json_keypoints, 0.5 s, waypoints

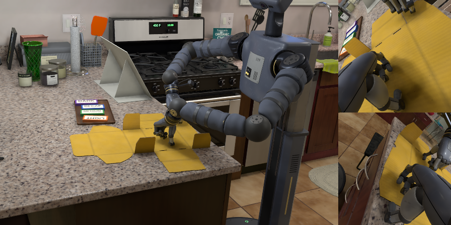R 392 -152 -1, 1 10 -99, 6 99 10, 28, tips 16 17 107, 16 77 108, 6 43 74, -10 40 66, -21 39 59. L 510 49 -1, 2 -1 -100, -11 99 -1, 27, tips 16 -17 107, 16 -76 108, 6 -44 75, -10 -40 66, -22 -39 60. Base. Camera 1047 1561 735, -31 -88 -35, -95 31 6
{"right": {"points": [390.6, -164.1, 118.2, 390.1, -175.7, -3.6, 392.9, -128.1, 1.3], "thumb": [16.0, 17.2, 106.7], "index": [16.3, 76.8, 107.8], "middle": [6.2, 43.4, 74.0], "ring": [-9.6, 40.0, 65.6], "little": [-21.4, 39.4, 59.1]}, "left": {"points": [508.1, 49.9, 119.1, 507.4, 72.3, -1.1, 512.7, 25.2, -0.6], "thumb": [16.2, -17.5, 106.6], "index": [16.1, -76.2, 107.6], "middle": [6.2, -43.6, 74.7], "ring": [-10.0, -40.3, 66.1], "little": [-21.7, -39.2, 60.0]}, "base": [0.0, 0.0, 0.000]}

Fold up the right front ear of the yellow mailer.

{"right": {"points": [393.6, -152.8, 118.6, 392.7, -163.8, -3.2, 395.8, -117.2, 1.7], "thumb": [15.7, 18.3, 106.2], "index": [16.2, 76.9, 107.9], "middle": [6.2, 43.5, 73.9], "little": [-21.3, 39.5, 59.2]}, "left": {"points": [508.2, 51.9, 105.6, 505.5, 78.2, -14.6, 511.7, 24.6, -14.3], "thumb": [18.2, -12.6, 106.6], "index": [14.1, -82.3, 109.6], "middle": [6.6, -43.2, 74.7], "ring": [-10.1, -39.8, 65.7], "little": [-21.0, -38.3, 60.0]}}
